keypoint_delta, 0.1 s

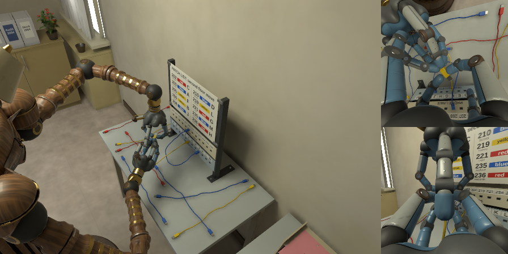R -192 1022 1055, 33 -31 89, 74 67 -4, 2, tips 0 -11 177, 11 -1 178, -1 11 178, -12 0 178. L -182 1013 1079, -4 99 -12, -94 0 35, 15, tips 0 18 161, 117 0 177, -1 -16 161, -115 0 177. Base. Camera 2049, 1 65 76, 100 -2 0

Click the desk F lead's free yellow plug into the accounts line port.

R500500500503503500496497501t500507496i485501492m501486492r513500492 L501469503495500501503500499t500501500i500500500m500499500 B500500500
